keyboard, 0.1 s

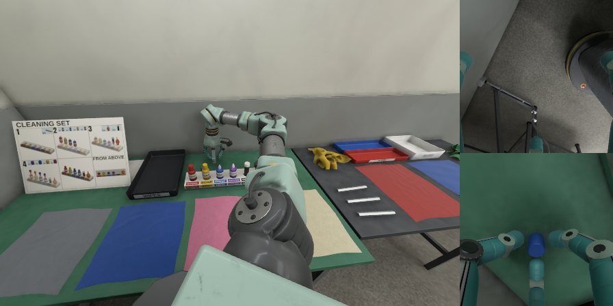R -81 494 640, 0 100 0, -82 0 -58, 32, tips 0 -24 147, 20 11 146, -21 12 146. L -585 283 -218, 0 100 0, 36 0 93, 142, tips 0 82 147, 71 -41 147, -71 -41 147. Base. Head -69 35. Camera 521, 0 58 81, 100 0 0

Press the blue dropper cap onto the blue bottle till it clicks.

R> f1 z2
